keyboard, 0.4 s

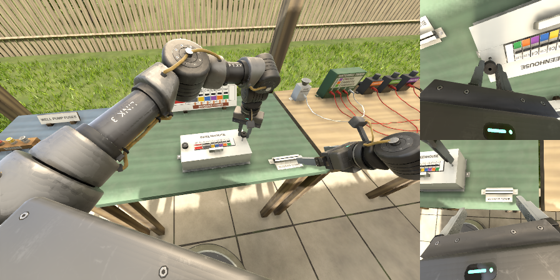R 351 417 298, -23 79 57, 93 0 37, 110. L 148 486 459, 0 100 0, -93 0 36, 25. Base. Head 16 49. Camera 1453, 0 75 66, 100 0 0

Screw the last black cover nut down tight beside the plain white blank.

L> a1 f4 s4 x8
